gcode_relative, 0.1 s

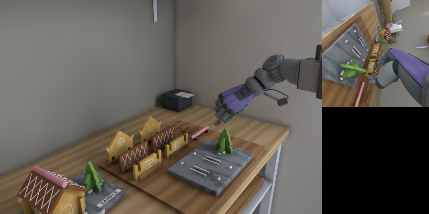R 643 -138 140, 55 -12 -83, 23 97 1, 8, tips 15 28 122, 15 67 123, 7 34 82, -9 30 74, -18 31 65. Base. Camera 297 599 506, 59 -72 -37, -78 -63 -2

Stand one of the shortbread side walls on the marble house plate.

G91 G1 X6.6 Y3.9 Z-1.2 A-0.2 B0.0 C-4.1 S9.0
M100 (middle) 0.0 0.3 1.8
